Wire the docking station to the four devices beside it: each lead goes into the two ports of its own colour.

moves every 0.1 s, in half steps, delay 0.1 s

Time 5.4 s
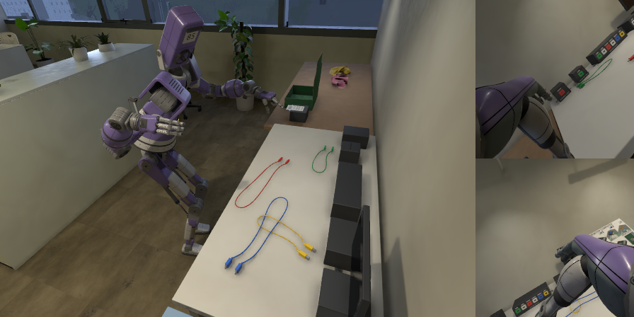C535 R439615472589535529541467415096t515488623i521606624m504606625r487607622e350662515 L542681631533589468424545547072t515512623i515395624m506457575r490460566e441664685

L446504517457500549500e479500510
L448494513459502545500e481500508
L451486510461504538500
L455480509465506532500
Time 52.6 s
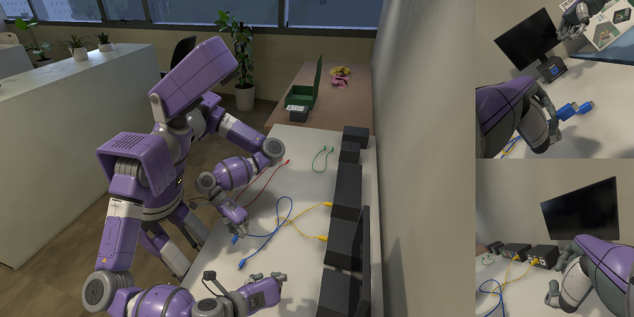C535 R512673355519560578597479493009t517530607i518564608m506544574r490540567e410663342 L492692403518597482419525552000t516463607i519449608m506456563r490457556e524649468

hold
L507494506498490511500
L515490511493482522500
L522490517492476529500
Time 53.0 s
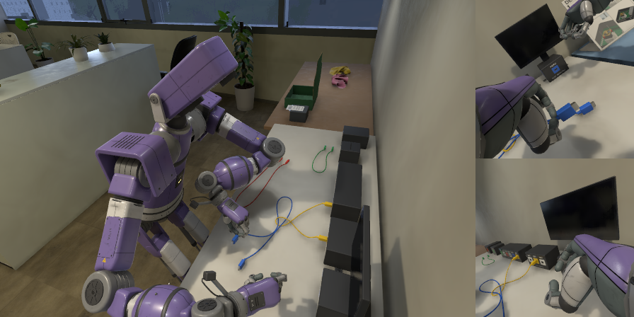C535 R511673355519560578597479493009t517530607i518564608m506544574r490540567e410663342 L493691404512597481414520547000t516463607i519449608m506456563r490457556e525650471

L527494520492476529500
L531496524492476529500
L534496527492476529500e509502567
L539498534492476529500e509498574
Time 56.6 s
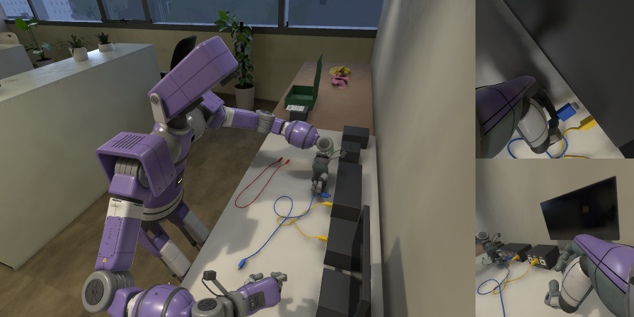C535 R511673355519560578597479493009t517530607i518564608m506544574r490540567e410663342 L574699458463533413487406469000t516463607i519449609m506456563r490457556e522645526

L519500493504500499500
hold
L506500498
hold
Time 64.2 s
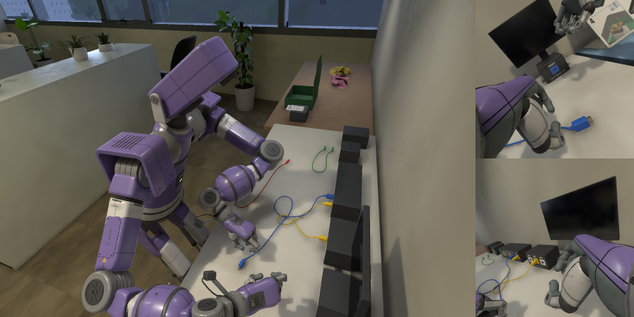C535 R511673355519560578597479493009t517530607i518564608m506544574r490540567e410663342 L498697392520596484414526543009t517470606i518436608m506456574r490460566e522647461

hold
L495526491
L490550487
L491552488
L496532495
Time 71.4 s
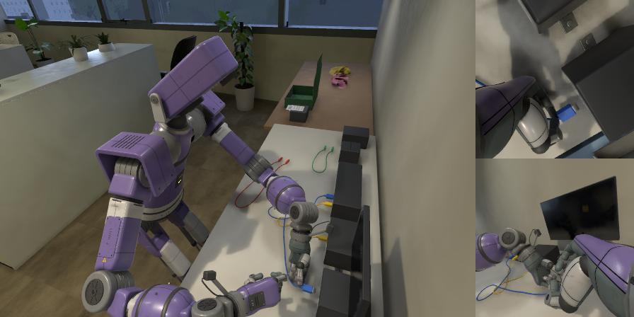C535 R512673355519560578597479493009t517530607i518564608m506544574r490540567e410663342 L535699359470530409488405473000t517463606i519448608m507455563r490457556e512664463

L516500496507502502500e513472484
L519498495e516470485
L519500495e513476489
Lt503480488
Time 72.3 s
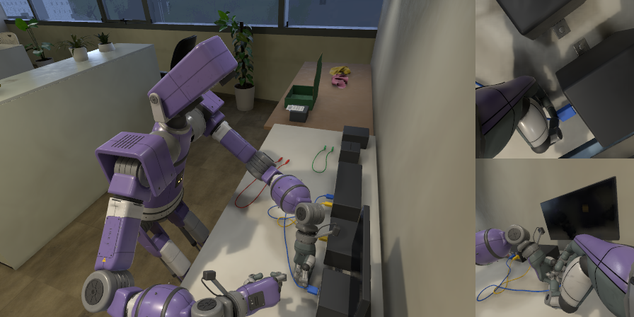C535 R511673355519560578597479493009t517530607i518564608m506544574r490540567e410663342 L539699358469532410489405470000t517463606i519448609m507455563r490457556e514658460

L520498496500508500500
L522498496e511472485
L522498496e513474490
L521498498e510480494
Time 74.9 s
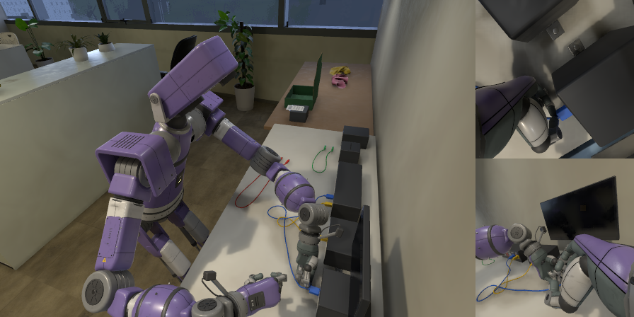C535 R511673355519560578597479493009t517530607i518564608m506544574r490540567e410663342 L540698358466532412488405471000t518465606i519443607m506456571r490459562e518652460

Lt500506500i498490501m500500502
Li498492500m500500502
Li498493500r500500501
L501508504
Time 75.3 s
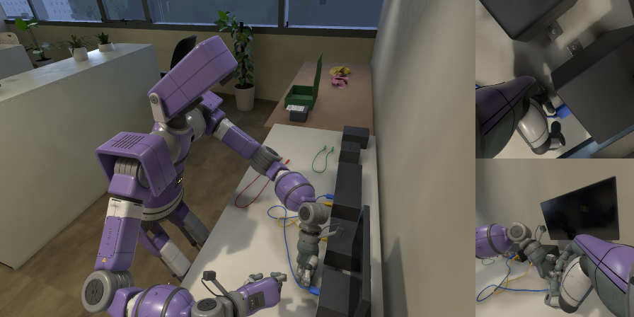C535 R511673355519560578597479493009t517530607i518564608m506544574r490540567e410663342 L540697357466532412487405471009t518471606i518436607m506456574r490460566e518652459

Lm500500501
L504504516i499495501
L506496538
L504482550494504500500i499496501
L499466548485510499500i499498501
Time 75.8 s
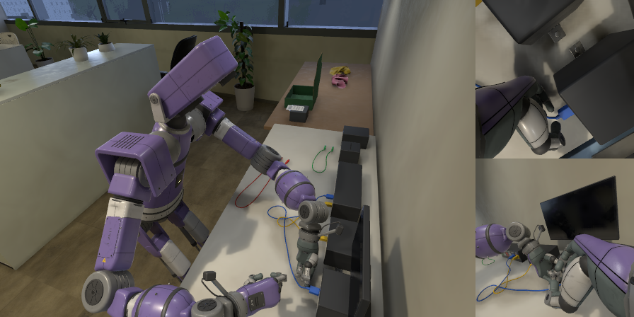C535 R511673355519560578597479493009t517530607i518564608m506544574r490540567e410663342 L541697362466533412487405470012t518471606i517432608m506456574r490460566e521654466

L496460540478518498500i500503500
L500466539473520498500i501504500
L504472543470520495500t500499500i501504499
L504476550468520489500
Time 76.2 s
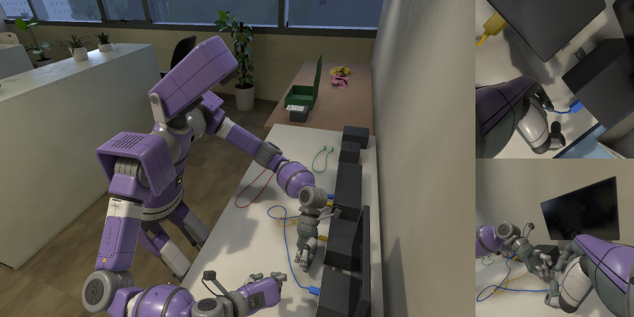C535 R511673355519560578597479493009t517530607i518564608m506544574r490540567e410663342 L540689371456519412483402488011t518471606i518434608m506456574r490460566e522658479

L507476555468518484500
L507478562469514482500i500501500
L509478563471512481500e490516575
L510480569472512479500
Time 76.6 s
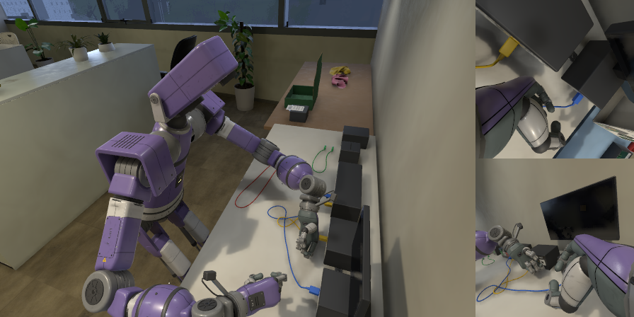C535 R511673355519560578597479493009t517530607i518564608m506544574r490540567e410663342 L541683384446504416470406515009t518470606i518436608m506456574r490460566e520662494

L511480573475510475500
L513482577476508473500
L514484580478508470500
L515484582479508467500
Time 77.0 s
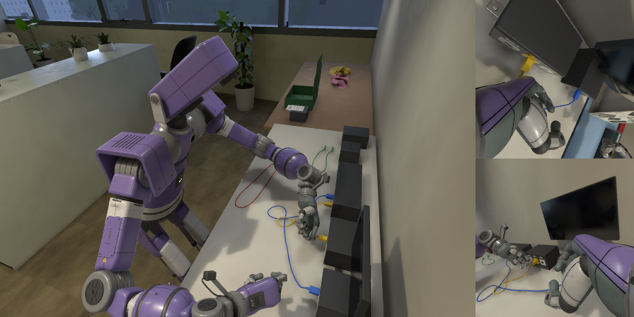C535 R511673355519560578597479493009t517530607i518564608m506544574r490540567e410663342 L544679401442501419453418532009t518470606i518436608m506456574r490460566e516664510

L514484580481506469500
L514486580485504467500
L516486584486504465500
L515486582486506465500
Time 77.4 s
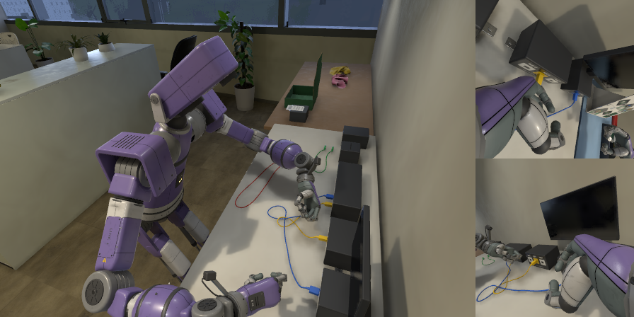C535 R511673355519560578597479493009t517530607i518564608m506544574r490540567e410663342 L546676416440506420438433542009t518470606i518436608m506456574r490460566e510664524

L515488582489506466500
L516490580493504464500e474482555
L515490578494504464500
L515490578494504464500
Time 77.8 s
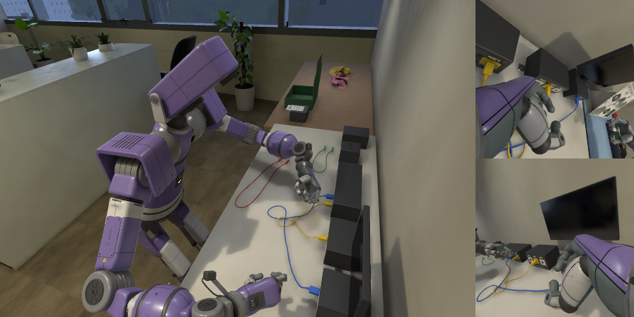C535 R511673355519560578597479493009t517530607i518564608m506544574r490540567e410663342 L550673435441518422424457548009t518470606i518436608m506456574r490460566e504661535

L514492574494506464500
L512492570498506462500
L512492568500506461500
L511494562501506463500
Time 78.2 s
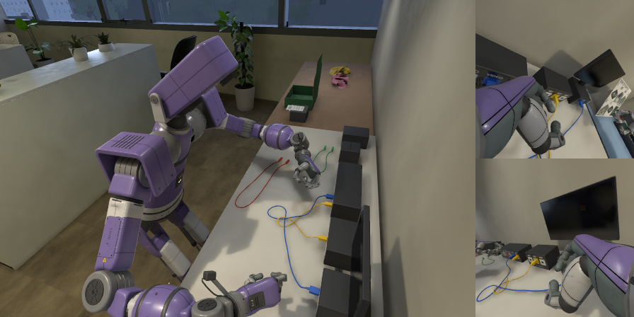C535 R511673355519560578597479493009t517530607i518564608m506544574r490540567e410663342 L553672450445532423417480552009t518470606i518436608m506456574r490460566e498658543

L511496556500506466500
L510496552501506465500
L507496545503508464500
L506498536504508466500
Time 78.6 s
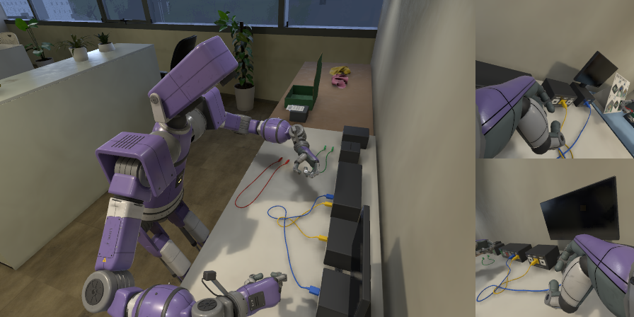C535 R511673355519560578597479493009t517530607i518564608m506544574r490540567e410663342 L555672460451545425416499555009t518470606i518436608m506456574r490460566e494657547

L505498528504506471500
L504500520503506475500
L501500514502506478500
L502502512501504480500
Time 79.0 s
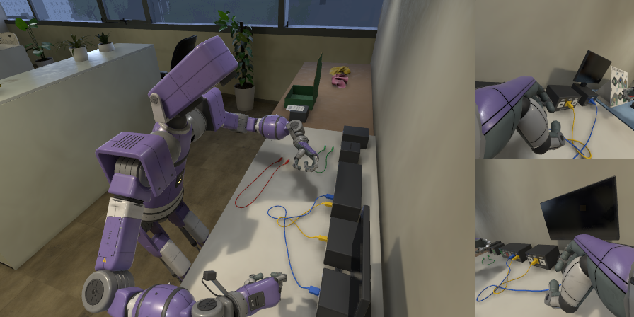C535 R511673355519560578597479493009t517530607i518564608m506544574r490540567e410663342 L556672466458557429421516559009t518470606i518436608m506456574r490460566e492657549

L502502510501502487500
L501500504502502493500
L500500500
hold
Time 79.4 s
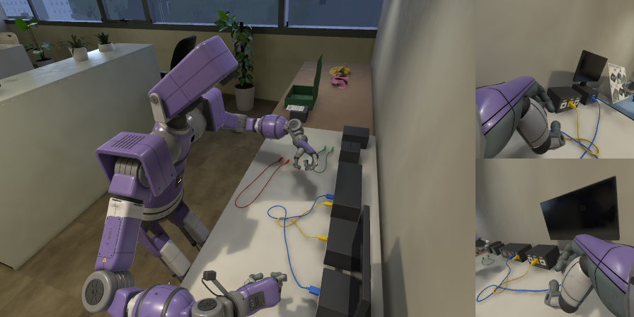C535 R511673355519560578597479493009t517530607i518564608m506544574r490540567e410663342 L556672468461560430423521561009t518470606i518436608m506456574r490460566e492657549

hold
hold
B500502500
B500505500
B500508500
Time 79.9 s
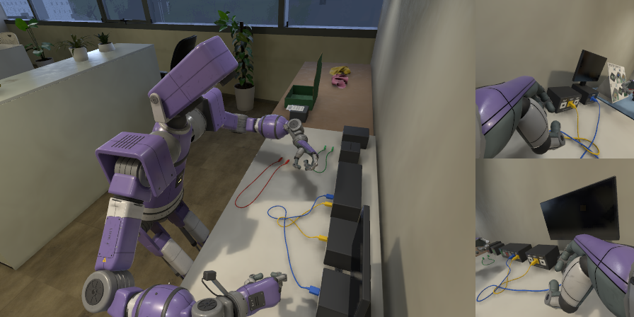C535 R512673355519560578597479493009t517530607i518564608m506544574r490540567e411663343 L556672468461560430423521561009t518470606i518436608m506456574r490460566e492657549

B500510500
B500513500
B500515500
B500518500
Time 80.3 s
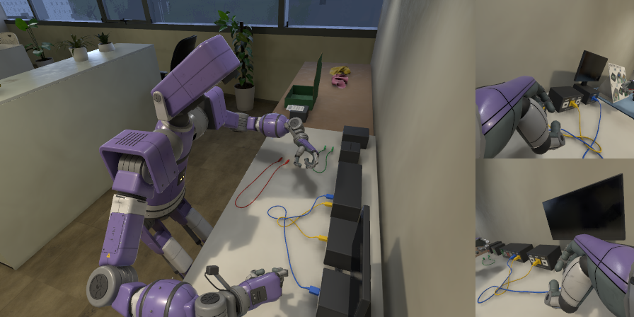C535 R514673360519560578597479493009t517530607i518564608m506544574r490540567e412663347 L558672473461560430423521561009t518470606i518436608m506456574r490460566e494657554

B500520500
B500522500
B500524500
B500526500
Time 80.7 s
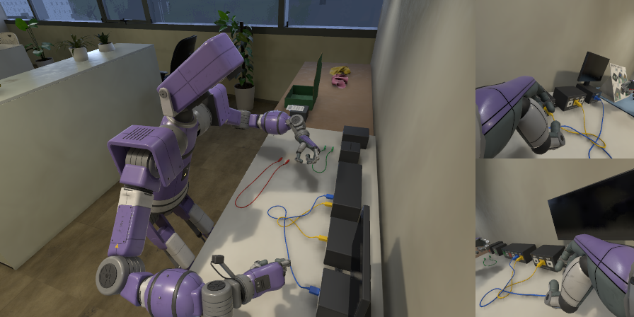C535 R517673369519560578597479493009t517530607i518564608m506544574r490540567e416663356 L562672481461560430423521561009t518470606i518436608m506456574r490460566e497657563

B500528500
B500530500
B500532500
B499534500
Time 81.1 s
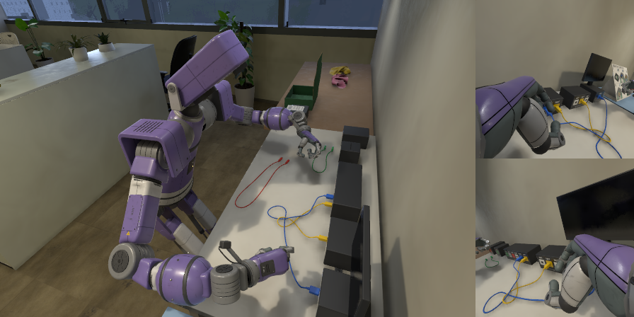C535 R521673378519560578597479493009t517530607i518564608m506544574r490540567e420663367 L566672491461560430423521561009t518470606i518436608m506456574r490460566e501657574

B499536500
B500537500
B500538500
B500539500
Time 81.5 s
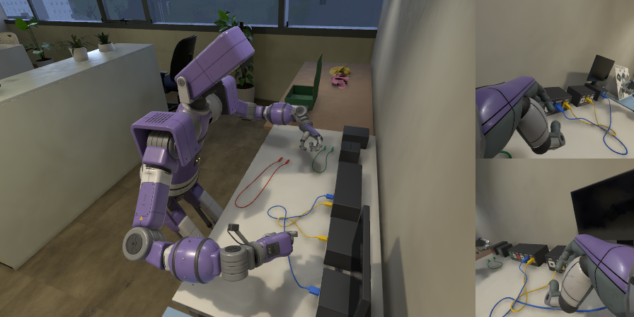C535 R527673394519560578597479493009t517530607i518564608m506544574r490540567e426663381 L572672507461560430423521561009t518470606i518436608m506456574r490460566e507657588

B500540500
B500541500
B500541500
B500541500
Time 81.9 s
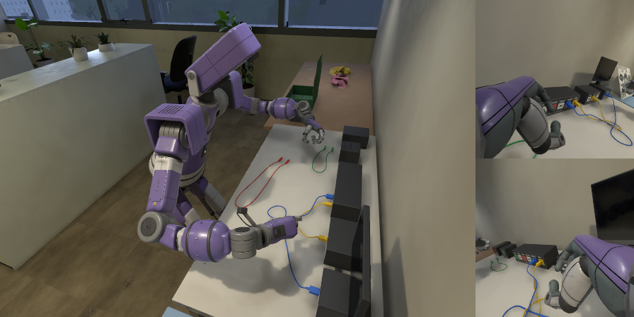C535 R532673408519560578597479493009t517530607i518564608m506544574r490540567e432663397 L577672521461560430423521561009t518470606i518436608m506456574r490460566e513657604

B500542499
B500542499
B500543500
B500542500
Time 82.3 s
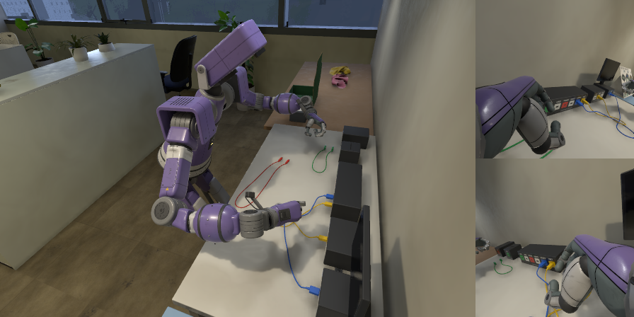C535 R539673426519560578597479492009t517530607i518564608m506544574r490540567e438663414 L584672539461560430423521561009t518470606i518436608m506456574r490460566e519657620

B500541500
B499541500
B499540500
B500540500
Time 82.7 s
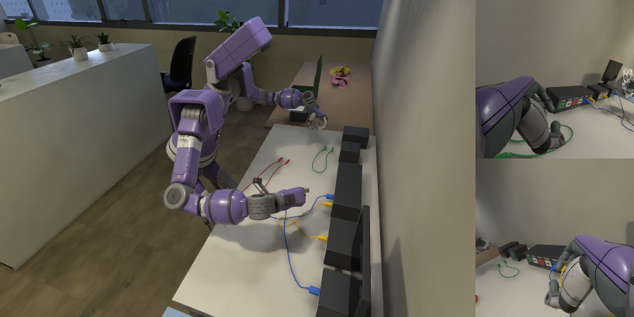C535 R544673440519560578597479492009t517530607i518564608m506544574r490540567e444663430 L589672553461560430423520561009t518470606i518436608m506456574r490460566e525657637

B500538500
B500536500
B500535500
B500534500
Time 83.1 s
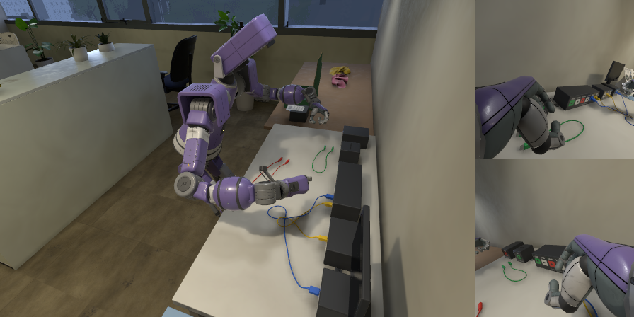C535 R551673457519560578597479492009t517530607i518564608m506544574r490540567e449663444 L596672570461560430423521561009t518470606i518436608m506456574r490460566e531657651

L500500500 B500534500
B500531500
B500530500
B500527500
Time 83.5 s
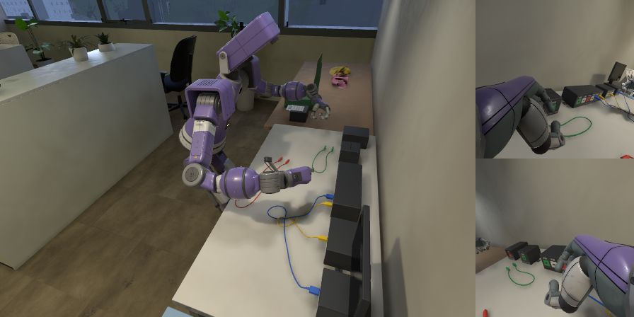C535 R555673470519560578597479492009t517530607i518564608m506544574r490540567e454663457 L601672582461560430423521561009t518470606i518436608m506456574r490460566e536657663

B500526500
B500523500
B500522500
B500519500
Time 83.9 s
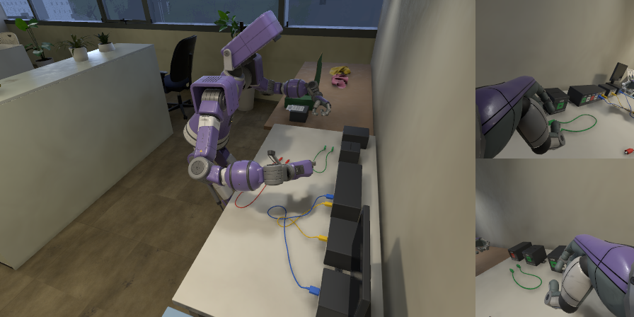C535 R559673478519560578597479492009t517530607i518564608m506544574r490540567e458663466 L604672591461560430423521561009t518470606i518436608m506456574r490460566e539657673

B499516500
B499514500
B500512500
B500509500
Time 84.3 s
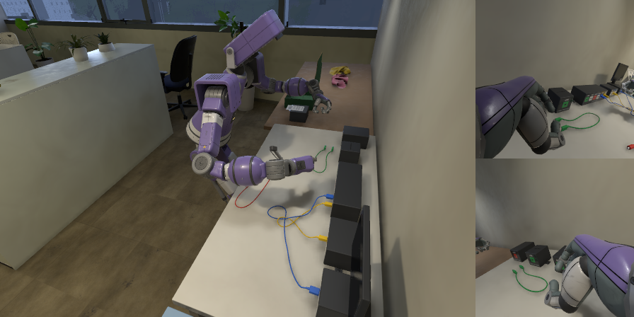C535 R561673485519560578597479492009t517530607i518564608m506544574r490540567e460663472 L606672597461560430423521561009t518470606i518436608m506456574r490460566e541657679

B500506500
B500504500
hold
hold
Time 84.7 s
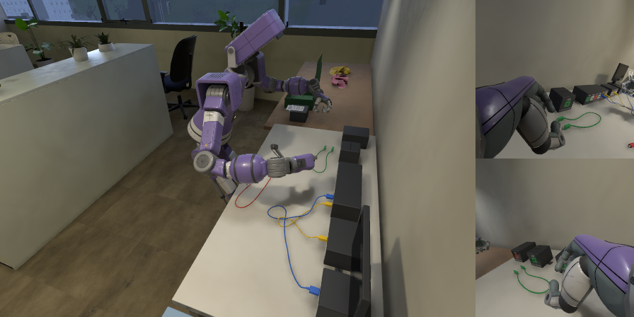C535 R562673486519560578597479492009t517530607i518564608m506544574r490540567e461663474 L607672599461560430423521561009t518470606i518436608m506456574r490460566e542657680

hold
R511498517489508504500
R522494539477518507500
R535498562471522507500
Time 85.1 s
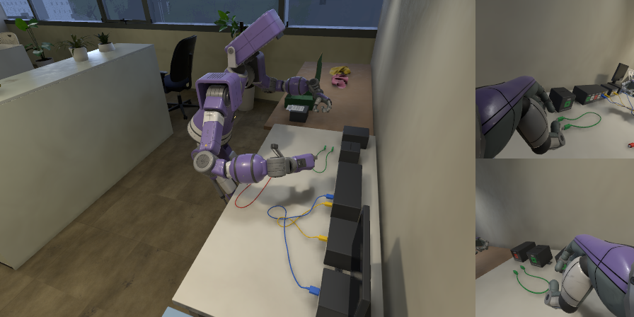C535 R563673488521564574598480490009t517530607i518564608m506544574r490540567e459661472 L607672599461560430423521561009t518470606i518436608m506456574r490460566e542657680

R544508573471522507500
R552516583472520505500e542514503
R557518590474520504500e566546526
R558522593474520506500e585564546
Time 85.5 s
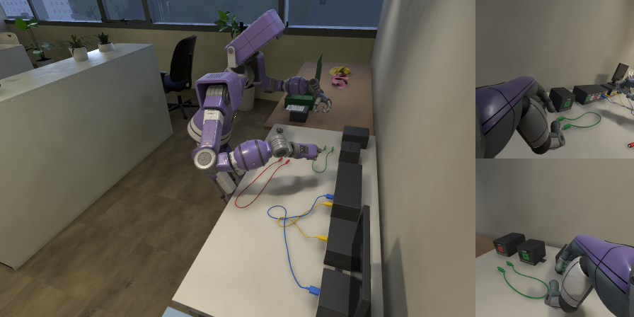C535 R574676506527580553596482478009t517530607i518564608m506544574r490540567e467663473 L607672599461560430423520561009t518470606i518436608m506456574r490460566e542657680

R559524591474520506500e594568560
R560526588476518505500
R559530591476518505500
R558530589474518506500
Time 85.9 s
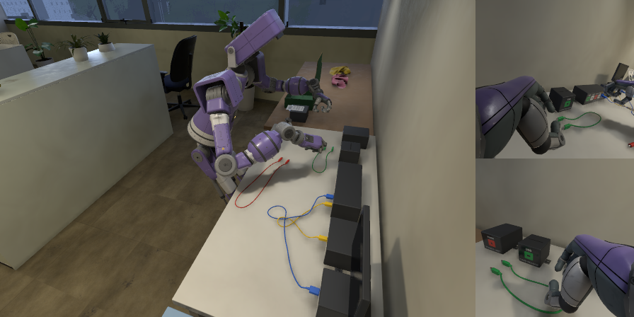C535 R587682524529589535593482469009t517530607i518564608m506544574r490540567e487676486 L607672599461560430423521561009t518470606i518436608m506456574r490460566e542657680

R558534589474520506500
R558536587474520504500
R555540586472520505500
R550542579471520507500
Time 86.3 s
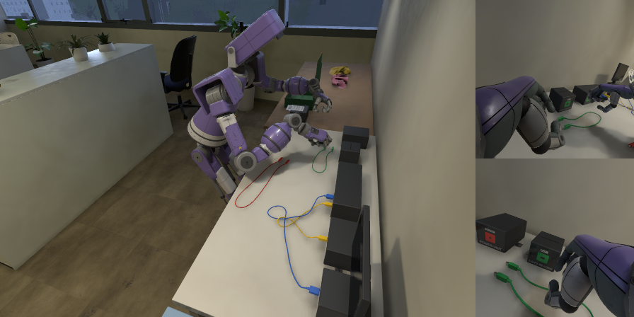C535 R598690542529595514589479460009t517530607i518564608m506544574r490540567e505681507 L607672599461560430423520561009t518470606i518436608m506456574r490460566e542657680

R541540566471520507500e563494583
R528536545476518505500e542492559
R517530528482514503500
R507520512
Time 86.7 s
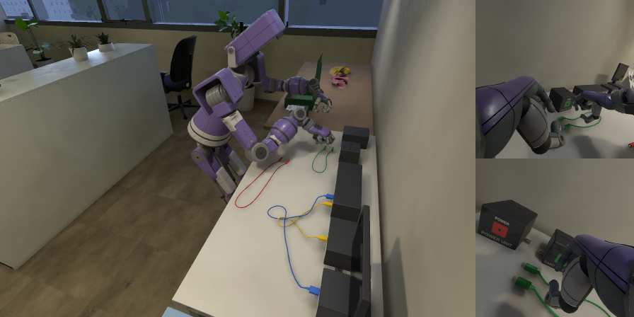C535 R605697551526597495585475453009t517530607i518564608m506544574r490540567e515680521 L607672599461560430423521561009t518470606i518436608m506456574r490460566e542657680

R501506504496502500500
R500502500
hold
hold
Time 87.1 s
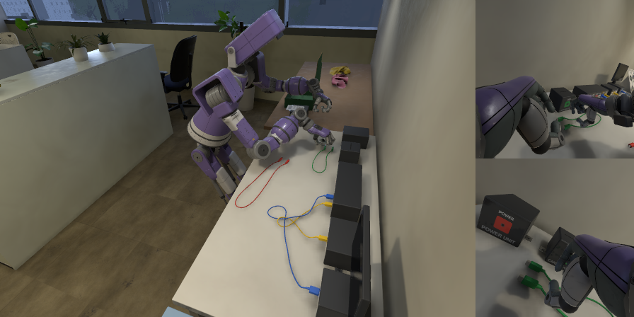C535 R605698552525596491584474453009t517530607i518564608m506544574r490540567e515680522 L607672599461560430423521561009t518470606i518436608m506456574r490460566e542657680

hold
R503526507501498502500
R505548513
R504548511500498500500
R502532506
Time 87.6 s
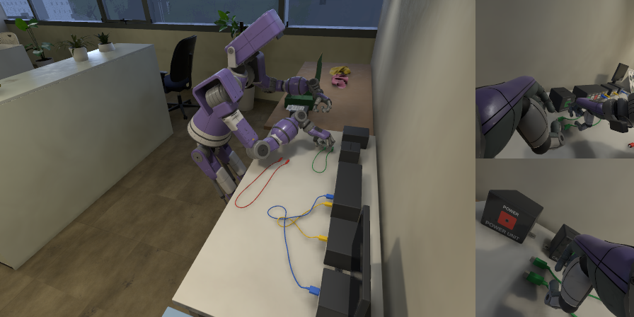C535 R606705554525597492585474453009t517530607i518564608m506544574r490540567e514681524 L607672599461560430423521561009t518470606i518436608m506456574r490460566e542657680

R500516500
hold
hold
Rt500503500i500497500
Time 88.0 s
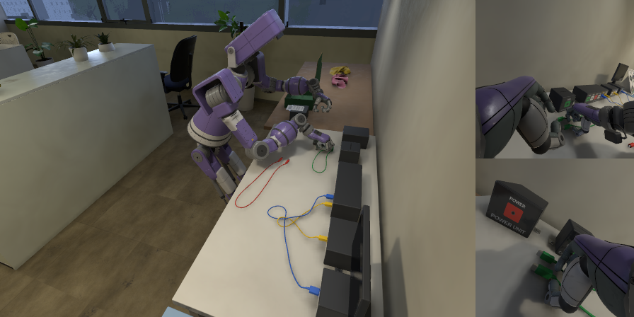C535 R606707554525596492585474454008t517530607i518563608m506544574r490540567e513682524 L607672599461560430423521561009t518470606i518436608m506456574r490460566e542657680

Rt500505500i500495500
Ri501495500
Ri501495500
Rt500502500i501495500
Ri500495500
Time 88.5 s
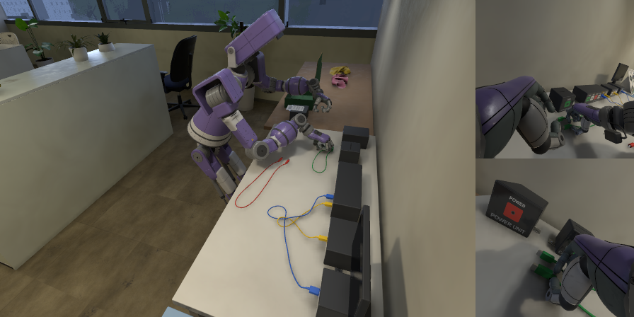C535 R606707554525596492585474454000t517535607i519557608m506544574r490540567e513682524 L607672599461560430423521561009t518470606i518436608m506456574r490460566e542657680

Rt500502500i500495500
Rt500503500i500495499
Rt500503500i500500499
Rt500501499
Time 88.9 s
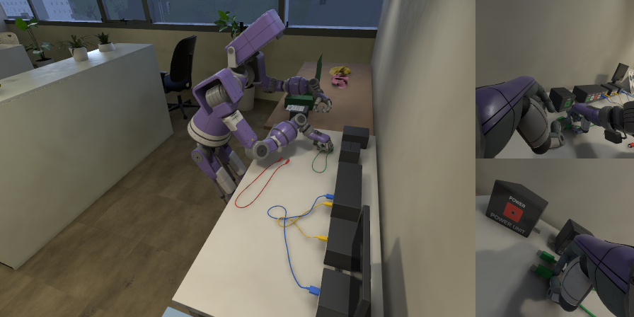C535 R606707554525596492585474454000t517537607i519554609m506544574r490540567e513682524 L607672599461560430423521561009t518470606i518436608m506456574r490460566e542657680

Rt501504497i501495497m500500499r500500499
Rt501504497i501493497m500500498r500500497
Rt501505497m500500497
Ri501493497m500500497r500500497
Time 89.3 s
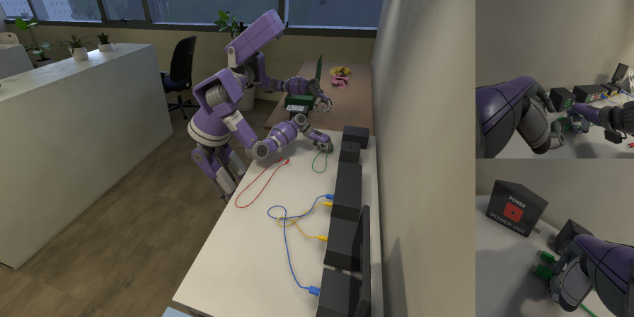C535 R606707554525596492585474454000t517537606i519553608m506544572r490540564e513682524 L607672599461560430423521561009t518470606i518436608m506456574r490460566e542657680

Rt501506497r500501498
Rt501507496i502493495m500500498r500501498
Rt501508496i502492495m500500498
Rt501509496r500500499
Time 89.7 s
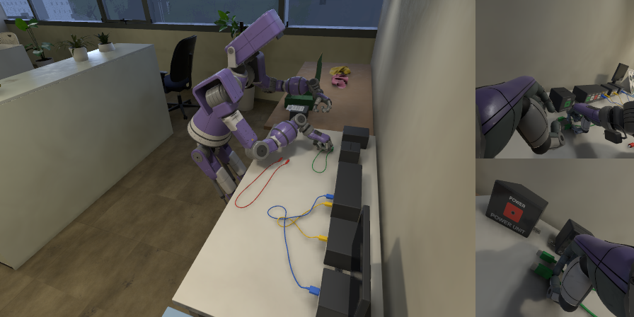C535 R606707554525596492585474454000t518537606i522552608m506544569r490541562e513682524 L607672599461560430423521561009t518470606i518436608m506456574r490460566e542657680

Rt500510495i499491495m500500499r500500499
Rm500500499r500500499
Rt501511494i498491494r500500499
Rt502512494i500489493m500500498r500501498
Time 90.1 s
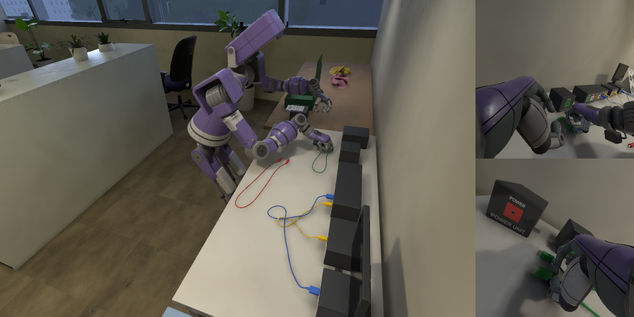C535 R606707554525596492585474454000t517537607i521552608m506544568r490541561e513682524 L607672599461560430423521561009t518470606i518436608m506456574r490460566e542657680

Rt502512493i501488492m500500497r500501498
Rr500501498
Rt503511494i503489493m500501498r500501498
Rt502507496i501493495m500501498r500501498
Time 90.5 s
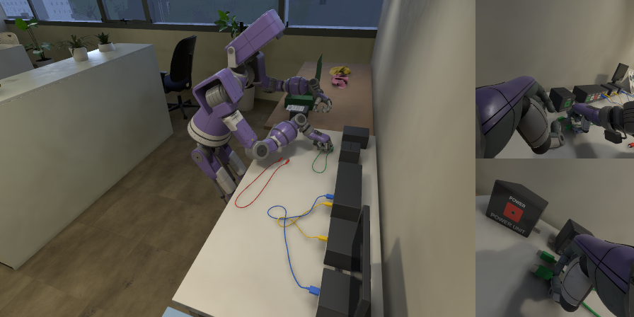C535 R606707554525596492585474454000t516537606i519552609m507544565r490543557e513682524 L607672599461560430423521561009t518470606i518436608m506456574r490460566e542657680

Rt502505498i501495497m500501498
R499490498503500501500m500500499
R494460491506502504500
R493438483509506507500m500500501e518486491
